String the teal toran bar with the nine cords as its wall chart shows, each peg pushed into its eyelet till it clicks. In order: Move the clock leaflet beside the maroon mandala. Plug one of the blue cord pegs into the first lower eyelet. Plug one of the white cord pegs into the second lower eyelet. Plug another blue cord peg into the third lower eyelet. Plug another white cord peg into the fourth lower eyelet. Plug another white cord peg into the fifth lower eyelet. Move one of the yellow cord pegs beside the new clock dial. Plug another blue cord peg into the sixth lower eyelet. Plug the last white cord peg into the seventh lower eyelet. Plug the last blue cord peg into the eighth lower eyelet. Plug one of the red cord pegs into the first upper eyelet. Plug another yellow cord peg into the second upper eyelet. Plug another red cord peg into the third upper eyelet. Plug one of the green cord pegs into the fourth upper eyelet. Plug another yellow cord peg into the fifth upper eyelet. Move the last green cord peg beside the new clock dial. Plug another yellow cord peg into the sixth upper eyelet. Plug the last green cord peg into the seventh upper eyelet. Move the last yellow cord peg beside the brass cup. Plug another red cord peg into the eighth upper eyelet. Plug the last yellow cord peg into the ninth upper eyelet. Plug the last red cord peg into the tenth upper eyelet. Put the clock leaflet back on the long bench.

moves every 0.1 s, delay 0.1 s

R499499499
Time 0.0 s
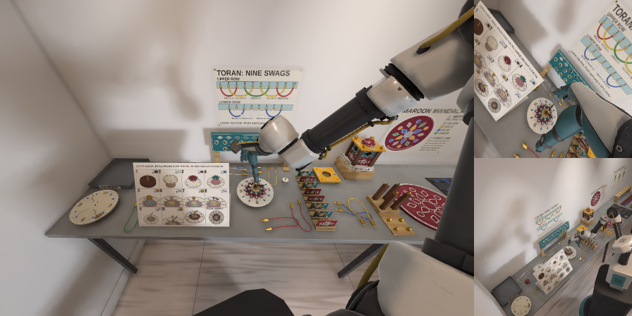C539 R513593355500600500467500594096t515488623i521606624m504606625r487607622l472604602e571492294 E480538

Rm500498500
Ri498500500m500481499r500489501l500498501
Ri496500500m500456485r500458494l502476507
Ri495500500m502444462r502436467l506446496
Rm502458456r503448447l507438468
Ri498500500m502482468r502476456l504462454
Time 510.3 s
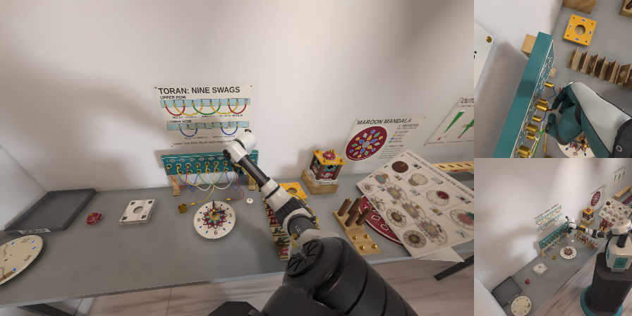C536 R499625405435568534573568502000t517535607i518558608m507543574r490540565l478539560e546606322 E455535

Rt500501500i501495500
Rt500496500i501495500
Ri500495499
Ri500495499
Rt500502499i500499499
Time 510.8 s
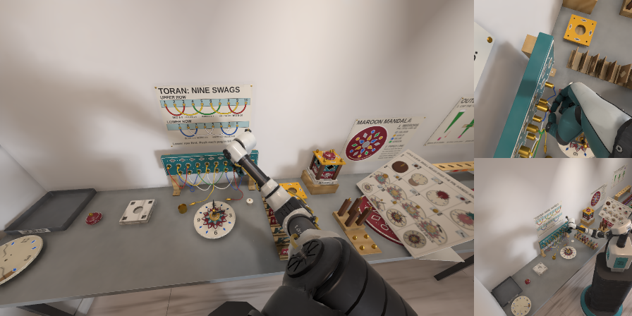C536 R499625405435568534573568502000t518535607i519551608m507543574r490540566l478539560e546606322 E455535

Rt501507497i501496497m500500498r500500498l500500498
R499498501t501511495i502493495m500500497r500500497l501500497
R499497504t501512494i502490493m500500497r500500497
R499497507t501512494m500500497r500500497l501501497
R499497510m500500497r500500497
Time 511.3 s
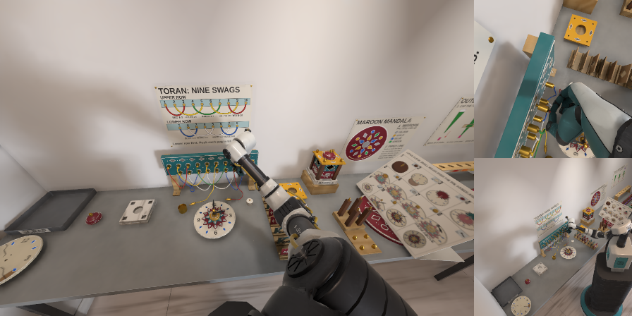C536 R499625406435568534573568502000t518537605i520549607m507543571r490540563l479539557e545606322 E455535

R499498510i502490493m500500497l500500498
R499498509m500500497r500500497l500500498
Rt501512494i502489493m500500497l500500498
Rm500500497r500501497l500501498
Rm500500497l500501498
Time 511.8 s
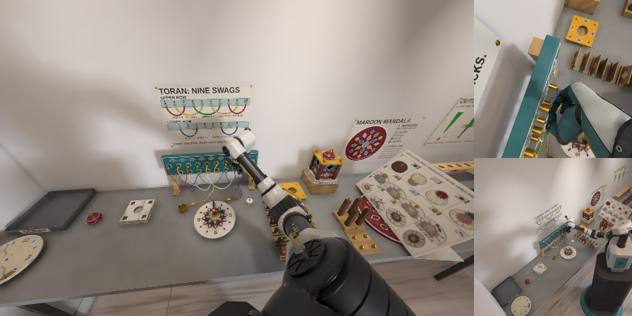C535 R499625409435568534573568502000t518538606i520549607m507544567r490540559l479540554e543606324 E455535

Rr500501498l500501498
Rm500501498r500501499l500501498
Rr500501499
hold
R499498501t501507496i501495495m500500502r500500501l500499501
R500498499t500497499i499507499m500500504r500499504l500499503
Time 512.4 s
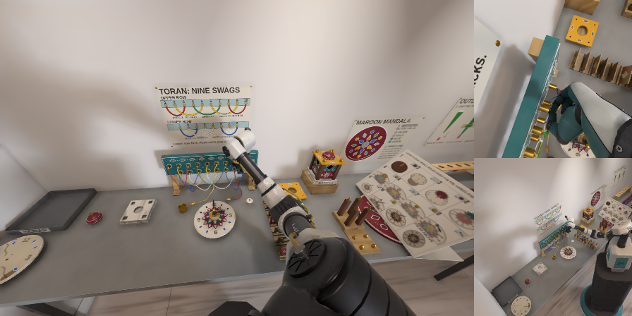C535 R499625409435568534573568502000t518539606i519550608m507545563r490542557l478542551e543606325 E455535

R500498498t500490500i498514500m499500507r500499509l501497506
R501497497t500488501i498516500m500499505l501498507
R505493492500499500500m500500503
R508489486501497499500t500497500i500504500m500500502
R504491481502492498500i500500501m500500504
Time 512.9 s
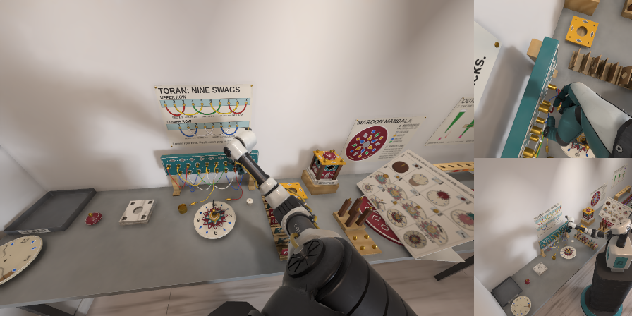C536 R500624407435568534573568503012t518528607i517566607m507544570r490541565l479539559e546605323 E455535

R495498479503487497500l500500501
R484507478504480496500m500500503
R476512477506474494500
R472515477507471494500
R471515478507472495500
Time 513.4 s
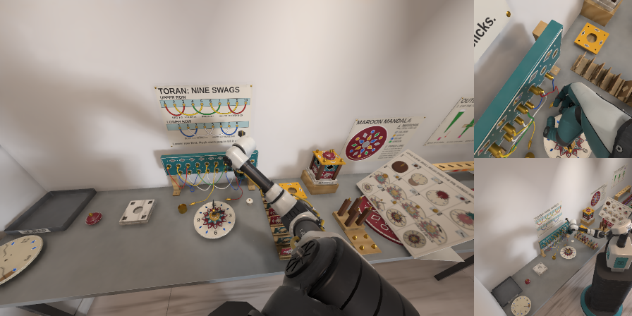C536 R495626397432571519573562528012t518528606i518566608m506544574r490541566l479539560e551608319 E455535

R473516479508472496500
R473516481508472497500
R473517483509472497500
R473517485509473498500
R472518486510473498500
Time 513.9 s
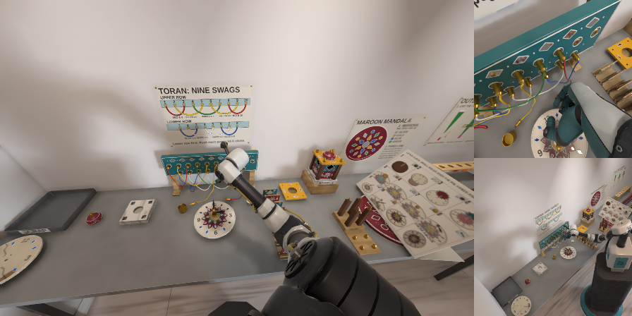C536 R482634388433574497555552566012t518528606i518566608m506544574r490541566l479539560e545616312 E455535

R472518487510472497500
R472518489511472497500
R471518490512473497500
R472518492513473498500
R472518493513474498500
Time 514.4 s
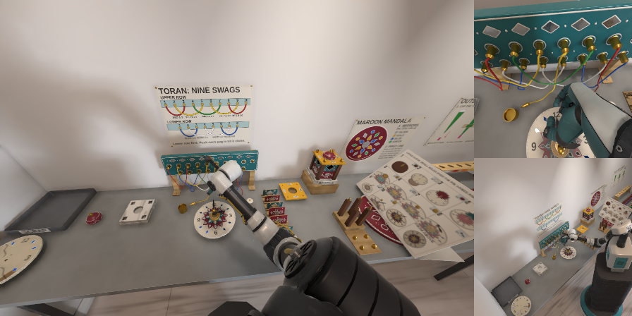C536 R469644382442579482520536591012t518528606i518566608m506544574r490541566l479539560e537623305 E455535

R472519494514474497500
R471519495515475497500
R472519496515475497500
R472518498515476497500
R474518501514478497500
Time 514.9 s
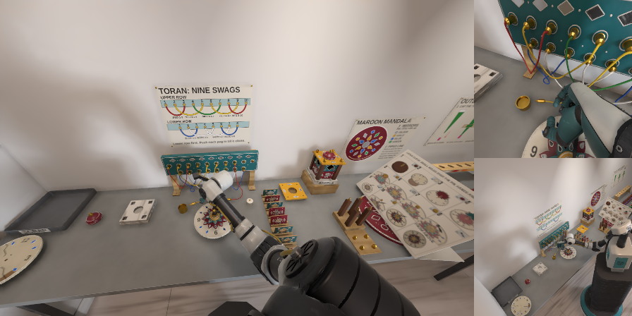C536 R456654381455587478481514597012t518528606i518566608m506544574r490541566l479539560e527626300 E455535

R476519504513481497500
R482518511510487498500
R489516516506493499500
R494513519503497500500
R498510517
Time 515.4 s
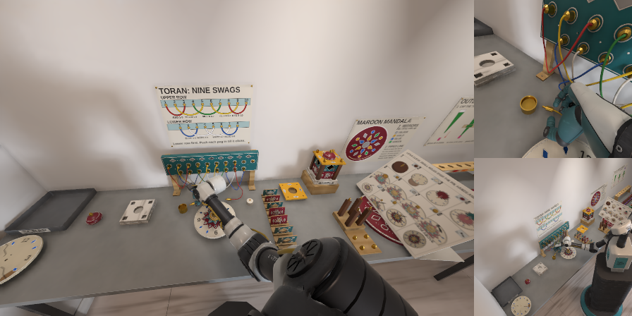C536 R448663386463591483459501591012t518528606i518566608m506544574r490541566l479539560e517625302 E455535

R499505510
R500501503
hold
hold
hold
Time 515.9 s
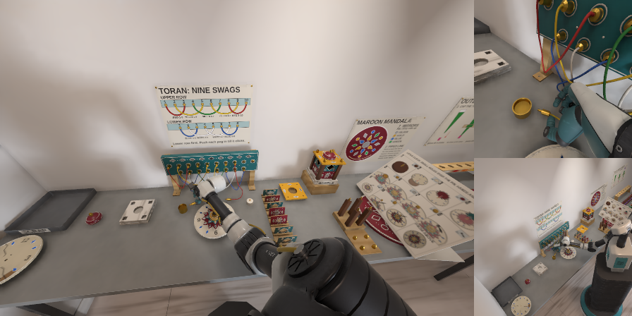C536 R447666390463591483458500591012t518528606i518566608m506544574r490541566l479539560e515622305 E455535

hold
R501498499
R501497498
hold
hold
hold
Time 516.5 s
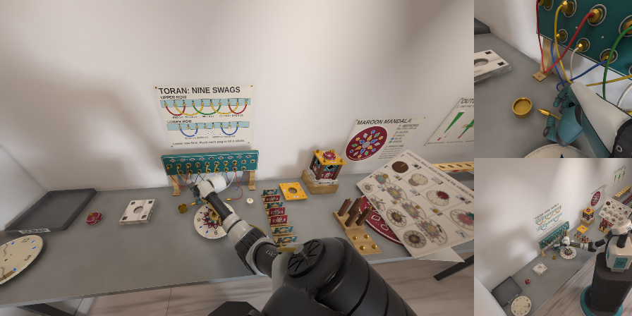C536 R448665389463591483458500591012t518528606i518566608m506544574r490541566l479539560e515622305 E455535

hold
R497504501500499500500
R494510502500498500500
R492514502500498500500
R493513501500498500500
R495511500
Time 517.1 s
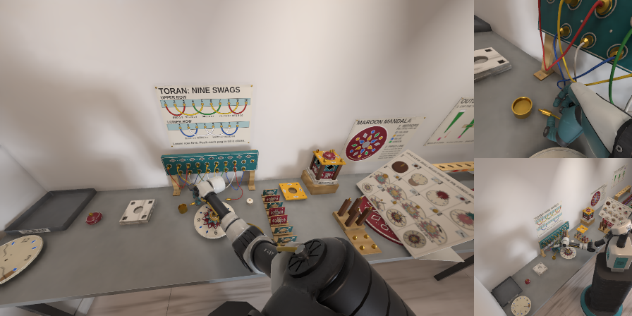C536 R446669390463591482457500590012t518528606i518566608m506544574r490541566l479539560e512621306 E455535

R496510500
R497509499
R497507499
R498506498
R498505498
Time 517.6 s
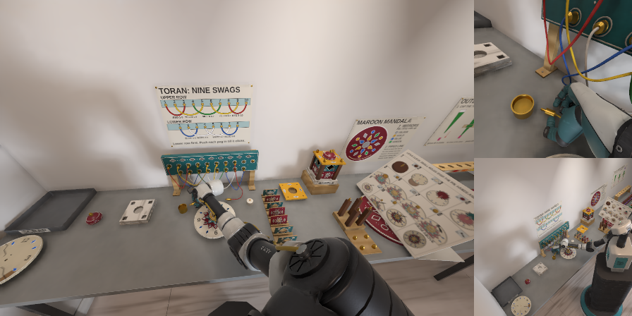C536 R444675391463591482456500590012t518528606i518566608m506544574r490541566l479539560e509619307 E455535

R499504498
R499503498
hold
hold
hold
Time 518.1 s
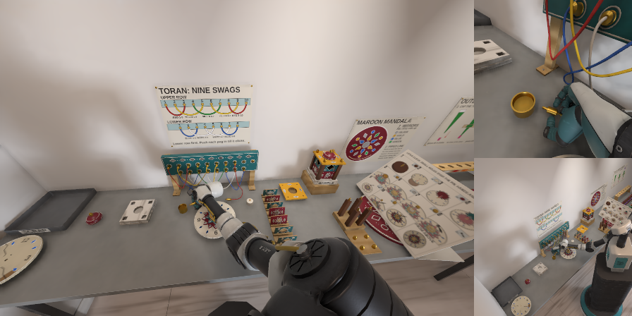C536 R443677391463591482456500590011t518528606i518565608m506544574r490541566l479539560e508619307 E455535

hold
Rt500505500i500495500
hold
Ri501495500
Ri501495500
Rt500501500i501495500
Rt500502500i500495500
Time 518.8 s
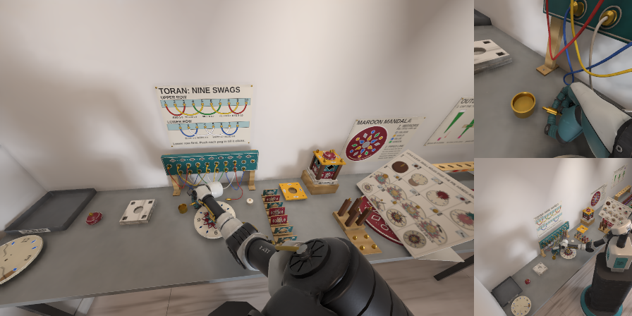C536 R443677391463591482456500590003t518533606i519559608m506544574r490541566l479539560e508619307 E455535

Rt500500499i500499499
Rt500504498i500496497m500500497r500500498l500501498
Rt501507496i502493495r500500497l501500497
Rt501508496m500500497l501501497
R502496497t501506498i501494498m500500497r500500497l501501497
R504492493t500502499i500496499m500500497r500500497
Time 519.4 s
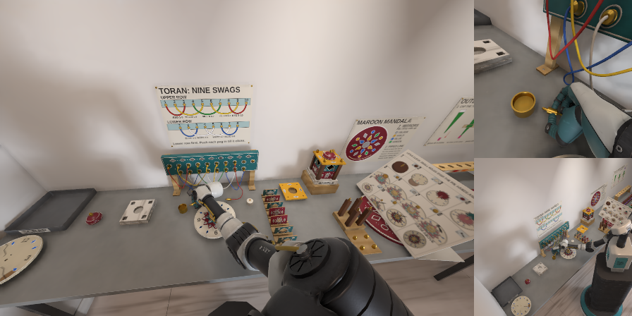C536 R443677391463591482456500590001t518534605i519557607m507544571r490541563l479539557e508619307 E455535

R507488490m500500497l500500498
R508486487m500500497r500500497l500500498
R508485486t500503499i501495498m500500497l500500498
R507485484500499500500
R506486482m500500497r499501498l500501498
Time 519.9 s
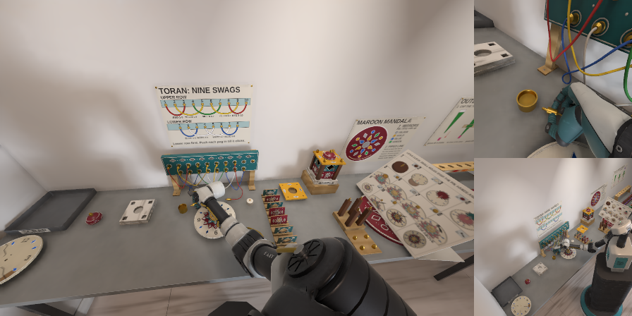C536 R446673387463591482456500590001t518534606i519558608m507544567r491541559l479540554e514623303 E455535

R505486481
R505485480t500504498i500494497m500501498
R503482480499501501500i500495497r500501499l500501499
R500476485498503501500
R496469493496505502500r500501499
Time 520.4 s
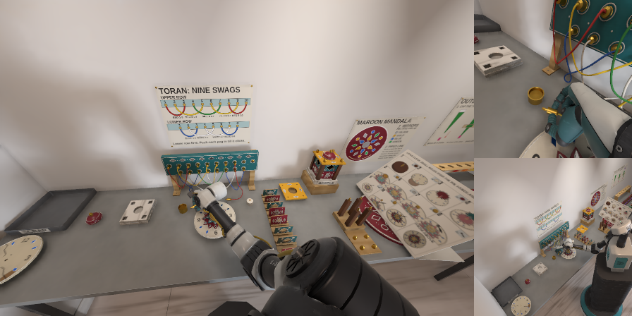C536 R448666378463591482456500590002t518534606i518557608m507545563r490542557l478541552e520628297 E455535

R496460502493510504500i501494497
R500454508489516506500i501495498
R508453509486521507500
R516458507485523508500
R523466504485523507500i501494497
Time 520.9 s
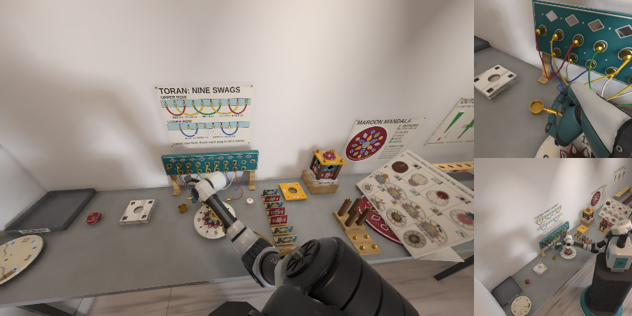C536 R448649379453585479474510596002t518534606i518557608m507545563r490542556l478542551e520626300 E455535

R528473503486523507500
R532477504487524506500i501495497
R535481504487524505500
R537484506487525504500
R538486507487525503500
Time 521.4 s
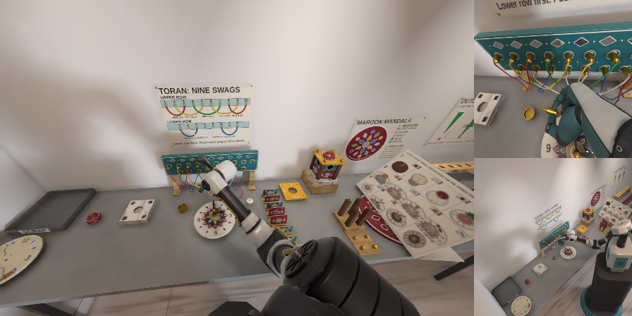C536 R461636381436575483510531595002t517534606i518557608m507545563r490542556l478542551e533624304 E455535

R539488509487526502500
R540489510487526502500
R541489512488527501500
R541489513488527501500
R541489514489528501500
